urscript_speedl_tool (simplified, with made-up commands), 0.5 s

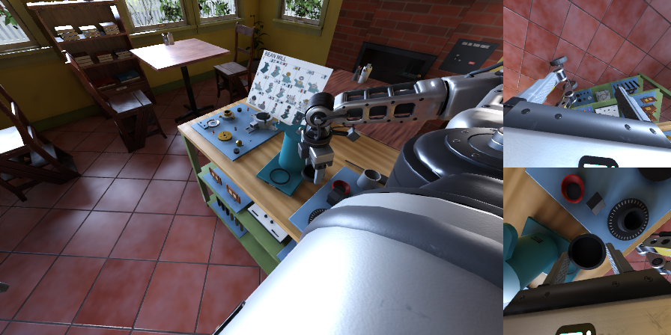R 190 416 376, 17 98 2, 12 0 -99, 67. L -392 339 -3, 0 100 0, -20 0 98, 110. Base. Head -42 47. Camera 1342, 0 73 68, 100 0 0

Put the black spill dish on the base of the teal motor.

right: speedl(in_tool([-0.184, -0.118, 0.109, 0.16, 0.00, -0.92]), a=5)
right: rq_move(123)
left: speedl(in_tool([0.000, 0.000, 0.000, 0.00, 0.00, 0.00]), a=5)
left: rq_move(0)
set_base([0.000, 0.000, 0.000])
set_head([0.00, 0.00])
